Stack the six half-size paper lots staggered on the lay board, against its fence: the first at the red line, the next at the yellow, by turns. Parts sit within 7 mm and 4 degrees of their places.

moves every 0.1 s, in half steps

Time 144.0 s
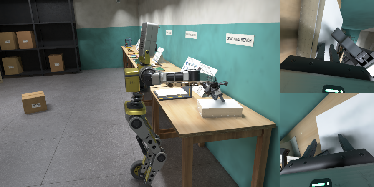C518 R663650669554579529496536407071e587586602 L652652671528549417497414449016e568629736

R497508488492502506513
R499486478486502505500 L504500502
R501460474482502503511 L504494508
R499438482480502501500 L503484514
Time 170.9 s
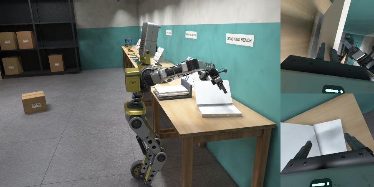C518 R658630653550586493495495400109e584567604 L649630701533557425502420441016e564621762

R491474484 L468436570500496498500
R491478488498500502500 L447452565498500498500
R489478491 L431464564498504498500
R490480493 L419474563498506498500
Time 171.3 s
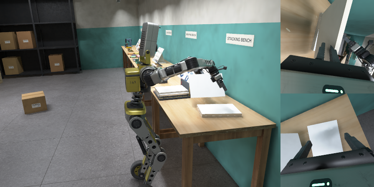C518 R656624650549586490494491401109e582564602 L637618717534559427502421438016e557620774

R491480490 L413478559496508498500
R491480488 L411482557496508500500
R491480490 L409482559496508500500
R492484494e492486494 L409480559496508498500
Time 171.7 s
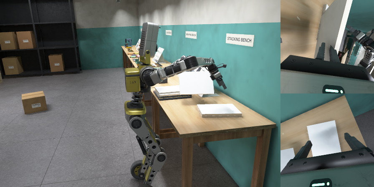C518 R655620648549586490494491401109e580562599 L620615728531559425500421438016e543622787

R494486494 L411482559496508498500
L413484563496506500500
R498498498 L416488567498506500500e408480547
L418492571498506498500
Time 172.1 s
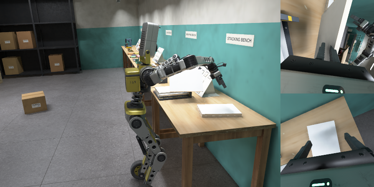C518 R654618647549586490494491401109e579561599 L601612741527558423497421439016e524619797

L420494575496506498500
L422496574496506500500
L424496576e430510504
L430496580498500500500e447532491
